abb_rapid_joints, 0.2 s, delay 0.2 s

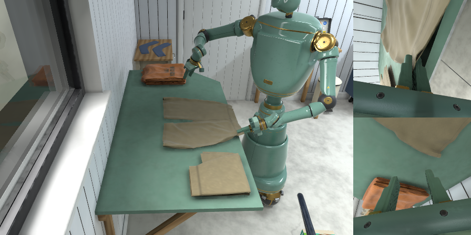R joints 45 66 -50 112 101 -135 -4, 400 -445 205, 1 -42 -91, 100 1 1, 45. L joints 30 28 -72 80 -64 -11 21, 478 34 26, 67 -65 -37, -26 25 -93, 3. Torso joints 415. Base. Camera 1732 718 1039, -61 -57 -55, -69 73 0
T_ROB_R: MoveAbsJ [45.0,65.8,-49.7,111.7,101.1,-134.7,-4.3], vmax, fine, tool0;
T_ROB_R: g_MoveTo 44.7;
T_ROB_L: MoveAbsJ [29.9,28.4,-72.5,80.1,-64.0,-11.3,20.7], vmax, fine, tool0;
T_ROB_L: g_MoveTo 3.2;
Set_torso [415.2];
Set_base [0.0,0.0,0.0];

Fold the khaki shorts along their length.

T_ROB_R: MoveAbsJ [45.1,65.7,-49.8,111.7,101.3,-134.9,-4.2], vmax, fine, tool0;
T_ROB_L: MoveAbsJ [28.6,27.3,-70.0,78.9,-69.0,-8.5,22.2], vmax, fine, tool0;
T_ROB_L: g_MoveTo 0.0;
Set_base [-0.2,-2.8,0.9];
